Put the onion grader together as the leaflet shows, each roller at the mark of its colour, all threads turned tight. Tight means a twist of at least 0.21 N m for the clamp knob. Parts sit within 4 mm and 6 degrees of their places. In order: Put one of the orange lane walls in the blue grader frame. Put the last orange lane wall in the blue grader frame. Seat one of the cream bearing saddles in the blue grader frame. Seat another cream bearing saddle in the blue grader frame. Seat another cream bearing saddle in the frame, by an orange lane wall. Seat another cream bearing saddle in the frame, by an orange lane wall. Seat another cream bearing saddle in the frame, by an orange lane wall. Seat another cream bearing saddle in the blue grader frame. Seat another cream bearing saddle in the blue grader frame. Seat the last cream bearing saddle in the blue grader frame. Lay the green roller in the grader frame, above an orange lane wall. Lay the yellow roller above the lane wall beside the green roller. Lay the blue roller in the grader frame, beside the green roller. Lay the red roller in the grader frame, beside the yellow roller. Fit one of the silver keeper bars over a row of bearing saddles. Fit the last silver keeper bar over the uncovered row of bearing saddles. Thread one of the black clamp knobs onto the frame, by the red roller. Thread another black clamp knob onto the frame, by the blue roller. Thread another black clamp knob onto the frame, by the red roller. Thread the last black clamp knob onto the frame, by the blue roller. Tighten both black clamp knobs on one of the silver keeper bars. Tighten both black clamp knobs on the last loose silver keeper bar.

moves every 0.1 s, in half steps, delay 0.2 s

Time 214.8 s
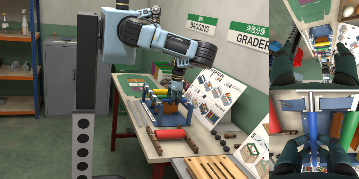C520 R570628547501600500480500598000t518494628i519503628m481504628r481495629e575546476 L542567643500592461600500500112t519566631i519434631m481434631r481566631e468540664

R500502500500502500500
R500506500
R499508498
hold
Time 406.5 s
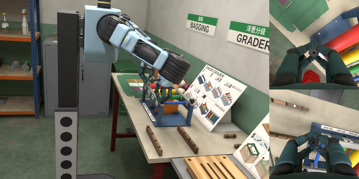C520 R552619533500600500483500599000t519494628i519501628m481504631r481498628e545558457 L534619611500600500575500433000t520499628i519493630m481498629r481505631e485536663

R495498496500640500500 L498498501500644500500e504492500
R495498496500640500500r500523484 L498498501500644500500
R495498496500640500500 L498498501500644500500
R495498496500640500500i500477484 L498498501502644499500i500529481e508490497
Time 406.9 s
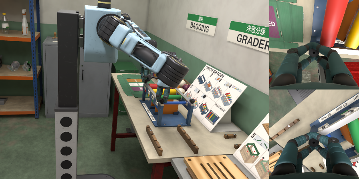C520 R552619533500600500551500586000t519494628i519501628m481505631r481498628e544561457 L534619611500600500512500401000t520499628i519493631m481498628r481505631e485535663

R495498496500640500500 L498498501502644499500
R494498499500640500500 L498498501500644500500
R494498499500640500500r500523484e487524501 L499498498500644500500
R494498499500640500500e493514504 L499498498500644500500e508488497
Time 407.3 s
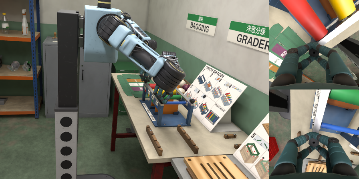C520 R552619533500600500597500524000t519494628i519501628m481505631r481499628e541566457 L534619611500600500436500423000t520499628i519493631m481498628r481506631e486534663

R494498499502640499500e483526504 L499498498500644500500
R494498499502640499500 L499498498500644500500
R494498499502640499500 L499498498500644500500
R494498499500632500500 L499498498500636500500
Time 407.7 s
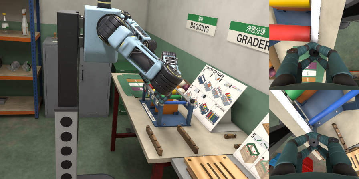C520 R552619533500600500585500447000t519494628i519501629m481505631r481499628e539570458 L534619611500600500400500495000t520499628i519492631m481498628r481506632e487532662

R494498499500594500500 L499498498500598500500
R496498500500552500500 L497498499502554499500r500469478
hold
hold
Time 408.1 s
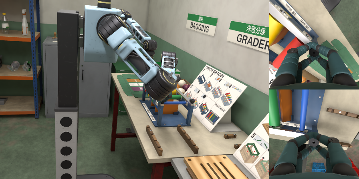C520 R552619533500600500533500406000t519494629i519501629m481505631r481499628e535575459 L534619611500600500420500560000t520498627i519491632m481499627r481506632e487532662

L497498499500502500500
Li500532479
hold
hold
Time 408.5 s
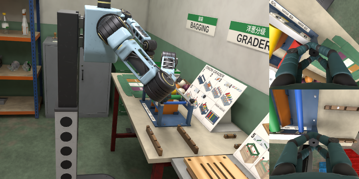C520 R552619533500600500528500404000t519494628i519501629m481505631r481499628e535575459 L534619611500600500423500564000t520498627i519490632m481499627r481507632e487532662

R496498500502496499500t499513493i500480486m500474482r500520486 L497498499500496500500t499490494i500529481m500519488r500470480
R496498500502492499500t499504498i500493495m500488492r500507495 L497498499500494500500t499501499i500516490m500506496r500484490
R496498500500490500500t499493501i500510501m500505498r500491501 L497498499500490500500t499514503i500500497m500490502r500502497
R496498500500482500500t499489503i500516503m500512501r500485503 L496498498500484500500t499518504i500492499m500484504r500510499
R496496500500448500500t499488503i500518503m500514501r500484503e514482496 L497496499500448500500t499519504i500489501m500483504r500511500e502498499
